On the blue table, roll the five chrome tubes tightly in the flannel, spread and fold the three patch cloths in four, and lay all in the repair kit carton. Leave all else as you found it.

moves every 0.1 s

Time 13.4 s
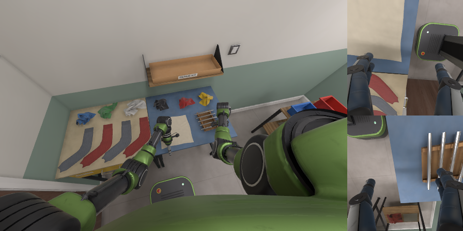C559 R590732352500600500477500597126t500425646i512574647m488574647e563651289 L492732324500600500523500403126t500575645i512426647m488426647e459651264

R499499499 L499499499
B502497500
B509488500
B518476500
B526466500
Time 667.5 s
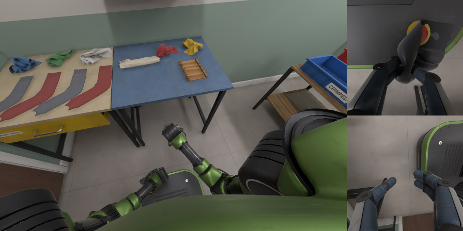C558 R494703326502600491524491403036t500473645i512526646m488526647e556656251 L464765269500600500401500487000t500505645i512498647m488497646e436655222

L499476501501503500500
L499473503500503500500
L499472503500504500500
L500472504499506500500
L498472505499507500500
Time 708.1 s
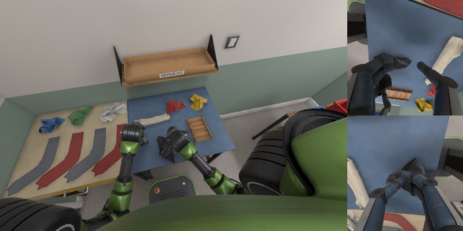C558 R495693322498600508530509405000t500496645i512501646m488502647e561655242 L449686324512599503462502593050t500534646i512467647m488467647e436658226

R508500526498501499500 L506504492
R509499526498502499500 L507504493499500501500
R509499526498502499500 L507504493
R510499526 L507504493500500501500
R510499526498501500500 L506505493500500501500
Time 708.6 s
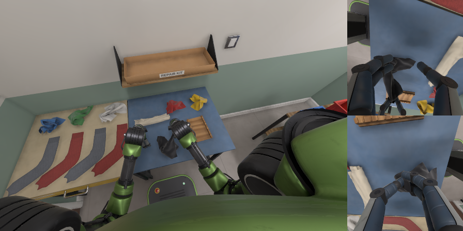C558 R499693335499600504527504404000t500496645i512501646m488502647e553657247 L452688321510599502462502593050t500534646i512467647m488467647e435657223

R510500526498501500500 L507504493500500501500
R510499525498502499500 L507505494500500501500
R511499524 L507504494
R510499522499501499500 L506504495500500501500
R509499518499501500500 L505503496
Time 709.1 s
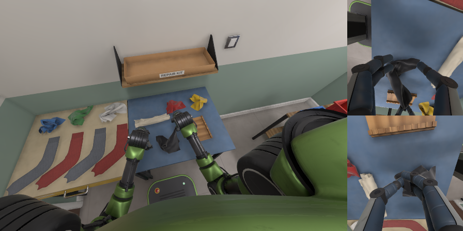C559 R506693344500600501526501404000t500496645i512501646m488502647e550657254 L457689318509600502461502592050t500534646i512467647m488467647e438657220

R506499513 L503502497
L502501498
hold
hold
hold
hold
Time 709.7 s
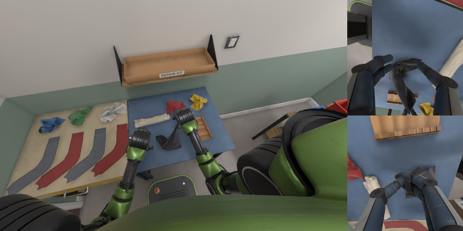C558 R505693349500600500525500403000t500496645i512501646m488502647e546658256 L456691318509600502462501593050t500534646i512467647m488467647e434657221

R499503501 L500501501t500495500i500505500m500505500
R498506503 L500502502500499500500
R495511506 L501504504500498499500t500495500i500505500m500505500
R493515508500501500500 L501506506500497499500t500499500i500501500m500501500
R492518510 L501507508500496498500t500493498i500505499m500505499
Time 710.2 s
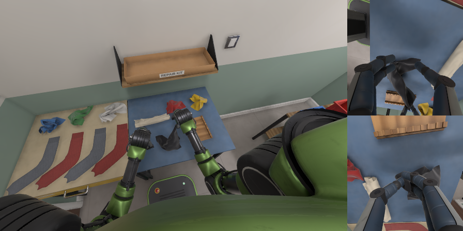C558 R503697352500600500524500403000t500496645i512501646m488502647e545658258 L456692320509600502460502592041t500529646i512471647m488472647e434657222

R492520511500501500500 L501508508500496499500t500498500i500503500m500502500
R491521511500501500500 L502508508500496498500t500494499i500505499m500505499
R491521511500501500500 L502509508500496499500t500501501i500499500m500500501
R490521511500501500500 L502508509500496498500i500499500m500499500
R491521511500501500500 L502509509500496498500
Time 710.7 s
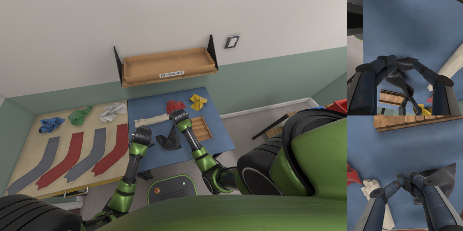C559 R502706357500600500524500403000t500496645i512501646m488502647e546657263 L460696323512599502454503589035t500526645i512474646m488474647e439657224

R491520511 L502508508500496498500
R492518510 L502507507500496499500
R493514508501501500500 L501505506500497499500
R495511505 L501504504
R497506503
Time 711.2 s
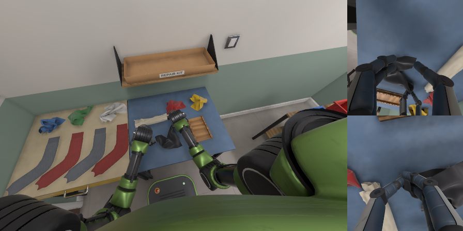C559 R499714360500600500522500403000t500496645i512501646m488502647e543657267 L460699326514599502450505586036t500527646i512474646m488474646e440657227

L501501500501499500500
hold
L500500499
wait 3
Rt500523485i500483490m500480488
Rt500506494i500499497m500497495
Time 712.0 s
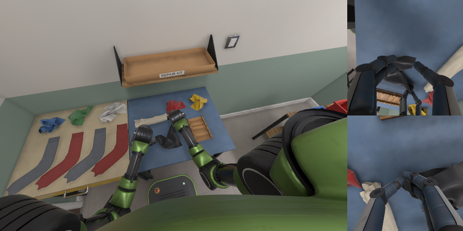C559 R499714361500600500522500403000t500496645i512501646m488502647e543657267 L460699327514599503449504586036t500527646i512474646m488473646e440657227

Rt500486500i500517501m500517500
Rt500481501i500518501m500522500
Rt500476502i500521502m500523501
Rt500486501i500515501m500513500
Rt500494500i500508500m500505500
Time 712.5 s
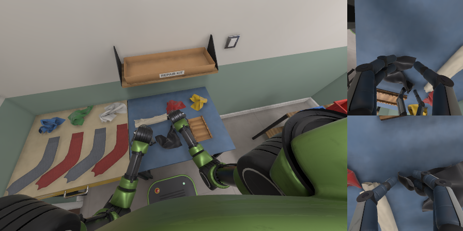C559 R499714361500600500522500403034t500473645i512524647m488525646e543657267 L460699326514599503449504586036t500527646i512474646m488473646e440657227

hold
Rt500501500
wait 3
R502495499500501501500 L501500500
R504491499499501502500
R508484498499502503500 L502501502499499501500
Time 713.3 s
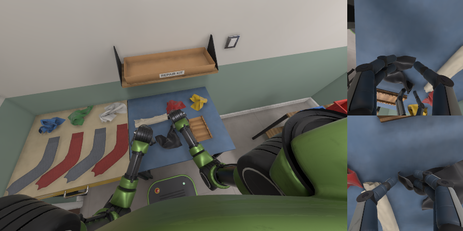C559 R499713361499600500522500402034t500474645i512525646m488525647e543657267 L460699327514599503449504586036t500527646i512474646m488473646e440657227

R510479496499502503500 L502502503
R513477491499503503500 L503503504499499501500
R514477487499505503500 L504503504500499501500
R515481480499506503500 L504503503500499501500
R514484476499506502500 L503503502500499501500
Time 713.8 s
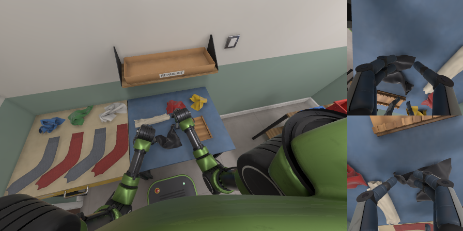C559 R505703356494600499515500401034t500474645i512525646m488525647e546657262 L462701328512599502448504585036t500527646i512474646m488473646e440658230

R514488472499505501500 L503503502500499501500
R513490471499505501500 L503503502500499501500
R511492470499505501500 L503503502
R511494470499505501500 L503503502
R510496469499506501500 L504503502500499501500
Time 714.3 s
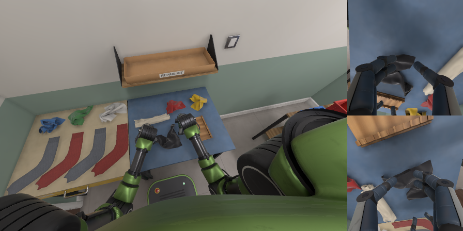C559 R510699343492600498507499400034t500474645i512525646m488525647e551657251 L463702330511599502447504584036t500527646i512474646m488473646e441658232

R509499469499507501500 L505504503
R507503468499509500500 L505506503500499501500
R506507469499510500500 L506507503500499501500
R504511471499510500500 L506507503
R503513475499509500500 L506506503500499501500
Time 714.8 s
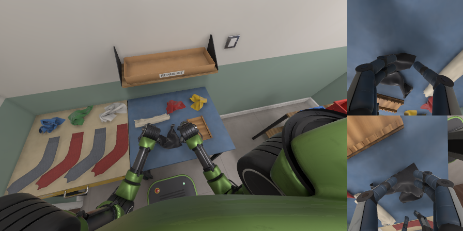C558 R510702331491600498493498400034t500474645i512525646m488525647e555656240 L463706332509600502446503584036t500527646i512474646m488473646e438658235

R502512481499507499500 L505505503
R501510486500505499500 L504503502
R500506491500503500500
hold
L500500499
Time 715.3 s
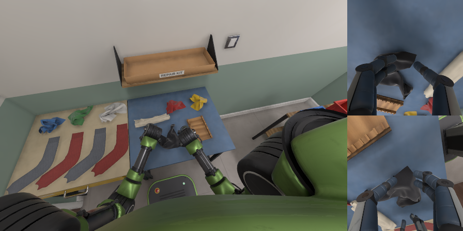C558 R510706326491600498487497401034t500474645i512525646m488525647e558655236 L464707333509600502445503584036t500527646i512474646m488473646e439658237

hold
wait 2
R498501500500498499500t500498500i500502500m500502500 L501501499
R497503501500496499500 L502502499499501501500
R494506502500493498500 L503505500499502502500
R492508503501491498500 L503507500499503502500
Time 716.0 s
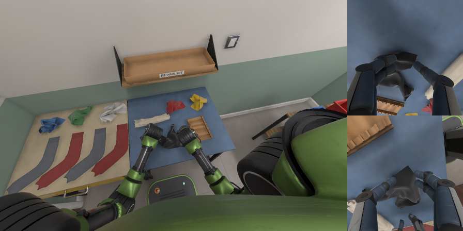C558 R509707327493600498492497400038t500472645i512527647m488527647e558655238 L465708333507600501447503584036t500527646i512474646m488473646e439658237

R490510504501489497500 L504509500499504503500
R490512504501488497500 L504510500499504503500
R491513504501486497500 L504511500499505503500
R492513503501486497500 L503512500499505503500
R495514502501488497500 L502513499499504503500
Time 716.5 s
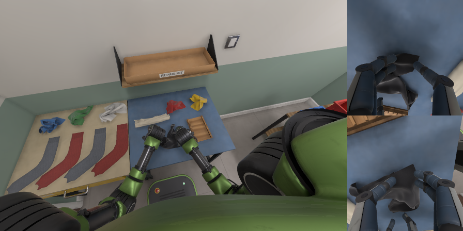C559 R508712329498600498512498401038t500472645i512527647m488527647e560655241 L469713333503600499452502587036t500527646i512474646m488473646e443657238

R497515500501491497500 L501513499500503503500
R499515499500494499500 L501514499
R499514499500497500500 L500514499
R500511499 L500512499
R500508500 L500508499
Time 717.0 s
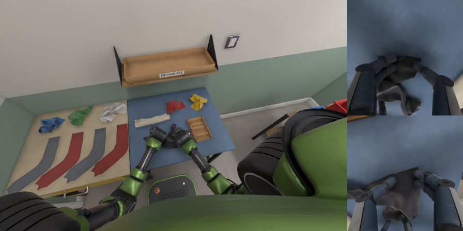C558 R505719329500600498518498402038t500472645i512527647m488527647e556656241 L466719334500600499454501589036t500527646i512474646m488473646e440658239

R500505499 L500505499
hold
hold
R500502500t500503500i500496500m500496500 Lt500496500i500503500m500504500
R500502502t500504500i500495500m500495500 Lt500495500i500504500m500505500
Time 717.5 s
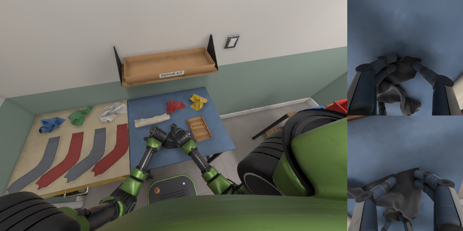C558 R505720330500600499518499402037t500473645i512527646m488527647e556656242 L466720334500600499454501589035t500526645i512474646m488474646e440658240

R500502502m500495500
R500502502t500504501i500495500m500495500 Lt500496500i500504500m500505500
R500502502t500503501i500495500m500495500 Lt500496500i500504500m500505500
R500502502t500503501i500495500m500495500 Lt500496500i500504500
R500502502t500504500i500495500m500495500 Lt500496500i500504500m500505500
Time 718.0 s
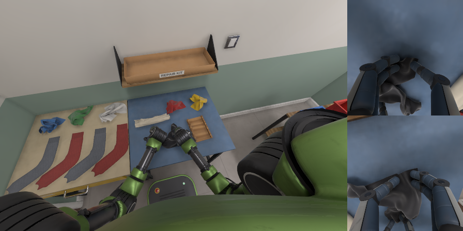C558 R505719332500600499518499402022t500480645i512518647m488519647e555656243 L466720334500600499454501589021t500519645i512481646m488481646e440658240

R500502502t500504500i500495500m500495500 Lt500496500i500504500m500505500
R500502502t500504500i500495500m500495500 L500501499t500496500i500504500
R500502502t500504501i500495500m500495500 Li500504500m500505500
R500502502t500503501i500495500m500495500 Lt500496500i500504500m500504500
R500502502t500504501i500495500m500495500 Li500504500m500504500
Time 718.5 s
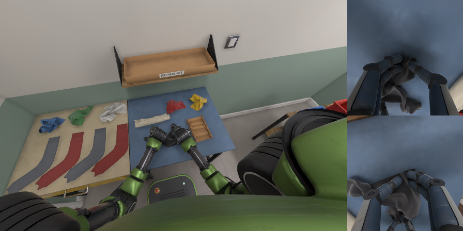C558 R504719333500600499518499402009t500486645i512511647m488512647e554657244 L466720334501600499454501589010t500513645i512486646m488488646e440658240

R500502502t500504500i500495500m500495500 Lt500497500i500504500m500504500
R500502502t500504500i500495500m500495500 Lt500497500i500504500m500504500
Rt500504500i500495500m500494500 Lt500497500i500504500m500504500
Rt500504501i500495500m500494500 Lt500497501i500504500m500504500
Rt500504501i500494500m500494500 Lt500497501i500505500m500505500
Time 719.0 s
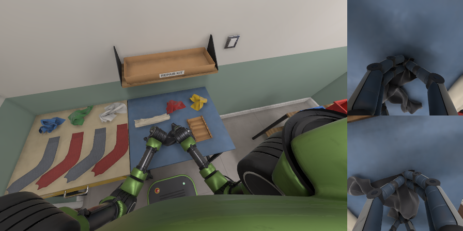C558 R504719334500600499518499402000t500491646i512506647m488507648e553657245 L466720334501600499454501589002t500510645i512490647m488492647e440658240

Rt500499500i500494499m500493499 Lt500496500i500505500m500505500
Rt500507497i500493497m500492497 L500502499499500500500t500495500i500506500m500505500
Rt500518491i500485492m500483492 Lt500497500i500507499m500505500
Rt500528484i500478487m500477487 Lt500499500i500508499m500505500
Rt500530482i500477487m500476486 Lt500493497i500507497m500506498
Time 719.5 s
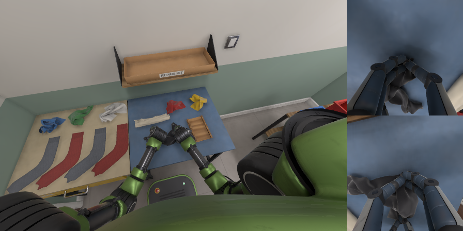C558 R504719334500600499518499402000t500492645i512503646m488504647e553657245 L466719334500600499454501589000t500509646i512493648m488495648e440658240

Rt500528483i500478488 Lt500482491i500515492m500514493
L499503499t500472484i500523487m500521488
Lt500471481i500523486m500523486
Lt500471482i500522487
hold
Lt500472483i500521488
hold
R500501498 L500500498
R500499498 L500498498
R500495498 L500494498
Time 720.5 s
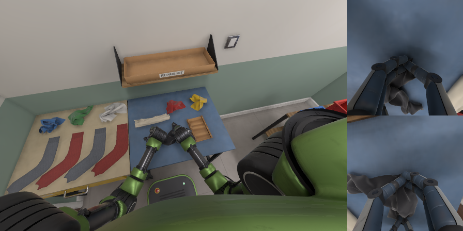C558 R504719334500600499518499402000t500492645i512502646m488504647e553657245 L466720334501600499454502589000t500507645i512497646m488496647e440658240

R500491497 L500489498
R500487497 L500486498
R500484496 L500484497
R500484497 L500484498
R500484497 L500485498
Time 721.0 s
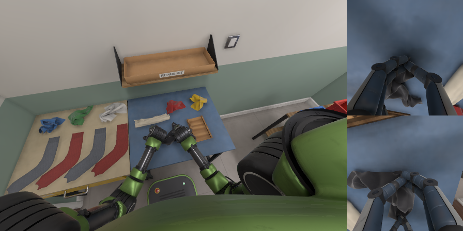C559 R507713332500600498519498402000t500493645i512501646m488504647e557656244 L469714332501600498453502588000t500506645i512497646m488496647e443657238

R500487498 L500487499
R499490498 L500490499
R500494498 L500494499
R500497499 L500497499
hold
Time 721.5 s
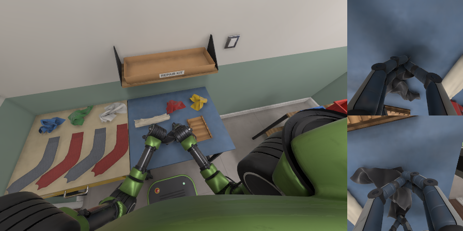C559 R506710332500600498519498402000t500493645i512501646m488504647e558656244 L469710332501600498453502588000t500506645i512497646m488496647e443657238

hold
hold
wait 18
R498495500501500500500 L498495499501499499500
R495490502502501500500 L495491499502497499500
R492484504503501501500 L491484500503495499500
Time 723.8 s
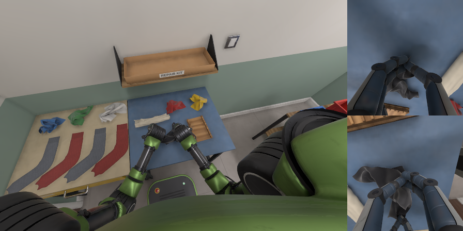C559 R506708333500600500518500402000t500493645i512501646m488504647e557656244 L468708332501600500452501587000t500506645i512497646m488496647e443657237

R489479506504502501500 L487479501504493499500
R487475508504502501500 L484475502505491498500
R485473509505502501500 L482473503505490498500
R485472509505502501500 L481472503505490498500
R484472509505502501500 L481472504505490498500
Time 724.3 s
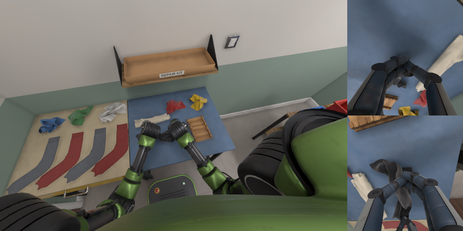C559 R500697337499600507515507401000t500493645i512501646m488504647e556657248 L461697334504600507440497580000t500506645i512497646m488496647e442657235

R484472510505503501500 L481472504505490498500
R483472510505503501500 L482472504505490498500
R483472511505502502500 L481472504505490498500
R483473511505502502500 L481472505506490498500
R483473511505502503500 L480473506506490498500
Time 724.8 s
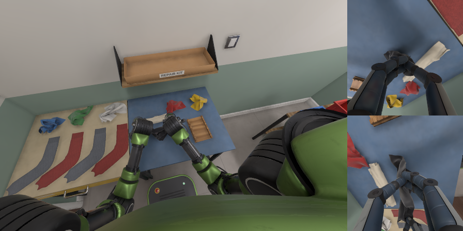C559 R492685342497599514512514402000t500493645i512501646m488504647e551657254 L453685336506599516428493570000t500506645i512497646m488496647e442657235

R483473511505502503500 L481473506506490497500
R483473511506502503500 L481474506506491497500
R483474511506502503500 L481474506506491497500
R482474511506502503500 L480474507506491497500
R482474512506502503500 L480474508506490497500
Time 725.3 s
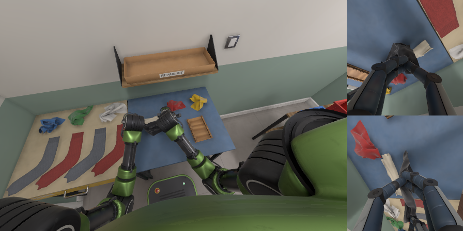C559 R486675347493597522508522403000t500493645i512502646m488504647e546657260 L445675340508597525420491559000t500506645i512497646m488496647e442657237

R482474512506502503500 L480474509506490497500
R482475512506502503500 L480475509505491497500
R481475512505502503500 L480475509505491497500
R481476512505502503500 L480476509506491497500
R482477512505501503500 L481477509506491498500
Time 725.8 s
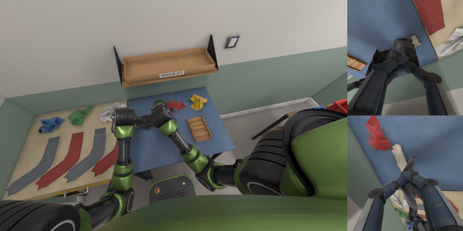C559 R476663353489595531504531405000t500493645i512502646m488504647e539657266 L435663345508593535411491545000t500506645i512497646m488496647e442657243

R484479511505501503500 L483479508505492498500
R487482508504501503500 L486482507504494499500
R490486506503501502500 L490487505503496499500
R495492503 L494492503
hold
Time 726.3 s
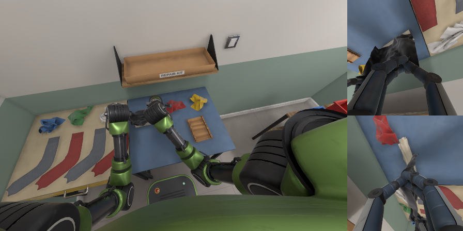C559 R472657357487593535502536407000t500493645i512502646m488504647e534655270 L430657348507591540408491538000t500506645i512497646m488496647e441656247

L500499499500499500500
hold
hold
hold
hold
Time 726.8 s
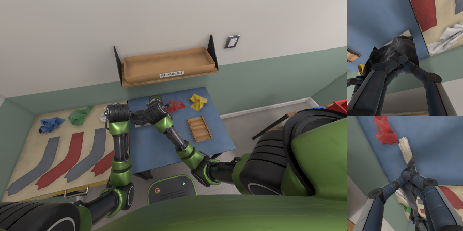C559 R471657357487593535502536407000t500493645i512502646m488504647e534655271 L430657348507591540408491537000t500506645i512497646m488496647e441656248

hold
hold
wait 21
R501504498 L500504497
R502510495 L501510494499500499500
R502518490499500500500 L501518490499499499500
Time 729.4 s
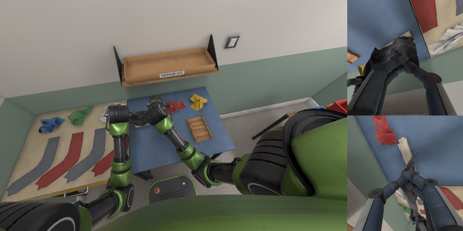C559 R472658356487593535502536407000t500493645i512502646m488504647e535656270 L430658347507592540408491538000t500506645i512497646m488496647e441656246

R503524486498500500500 L502523486498499499500
R504528481 L503527481498498499500
R505530478498500499500 L504529478498498499500
R506529474 L506528474
R507527472 L507526471
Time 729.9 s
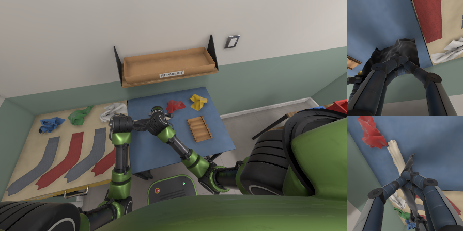C559 R473671348488594533502533406000t500493645i512502646m488504647e541657263 L431671338508593537407494535000t500506645i512497646m488496647e441658235

R508524469 L507524469500500499500
R508522468 L508523468
R508522467 L508522468
R508521468 L508521468
R508520469 L507520469
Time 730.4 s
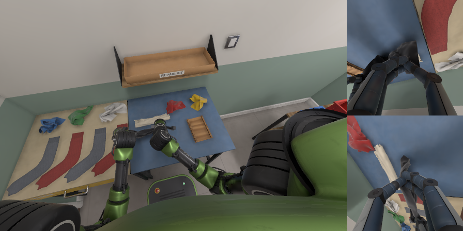C558 R474681336488594533501533406000t500493645i512502646m488504647e549658255 L432681327509592537407494536000t500506645i512497646m488496647e437657218

R507518471 L507518471
R506515476 L506514475
R504511482 L504510481
R503506490 L502506489
L501503495
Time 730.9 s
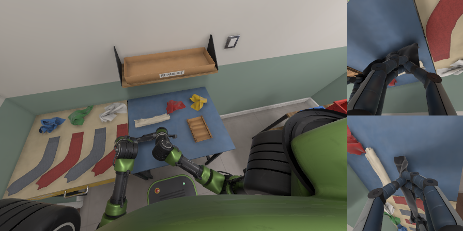C558 R476687327488594533501533406000t500493645i512502646m488504647e557657251 L434687317509592537407494536000t500506645i512497646m488496647e434654207

hold
hold
R500499499
hold
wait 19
R501501499 L501500499
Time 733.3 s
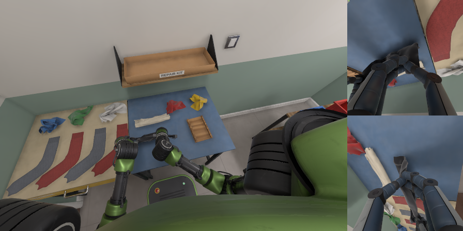C558 R476687326488594533501533406000t500493645i512502646m488504647e557657251 L434687317509592537407494536000t500506645i512497646m488496647e434654206

R501504498499500500500 L501504498499500501500
R502509495498500500500 L501508495497500501500
R503515492496500499500 L502515492495500501500
R504520489495500499500 L503520489494499501500
R504524487493500498500 L504524486493499501500
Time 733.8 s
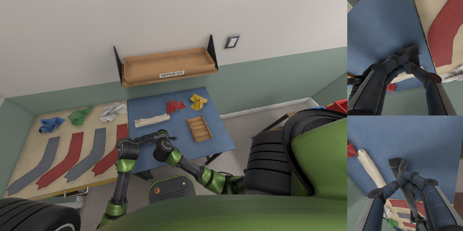C558 R477693324489595528502528404000t500493645i512502646m488504647e558657251 L434693314507595532407495536000t500506645i512497646m488496647e434654206

R505526485493499499500 L504526485492499501500
R505527483493499499500 L504527483492499501500
R505527482494500499500 L505527482493499501500
R505526481496500499500 L505527480
R505526480 L505526480
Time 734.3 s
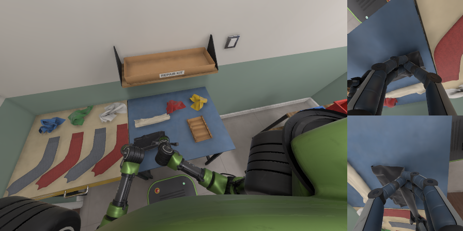C558 R479705316491598519502520402000t500493645i512502646m488504647e561656250 L436705306506597522406497535000t500506645i512497646m488496647e432653204

R505525478 L505525479
R505525478 L505524478
R505523479 L505523478
R505521480 L505521480
R504516483 L504517484
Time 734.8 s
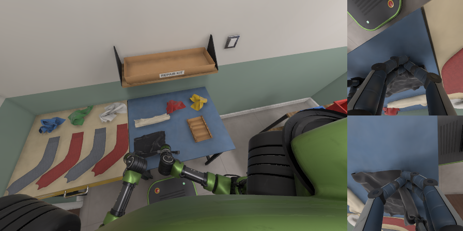C558 R481715307491598519503520402000t500493645i512502646m488504647e566655250 L438715298506597523406497535000t500506645i512497646m488496647e427650198

R504512487 L503512488
R502507493 L502507492
R501503497
hold
hold
L500499500
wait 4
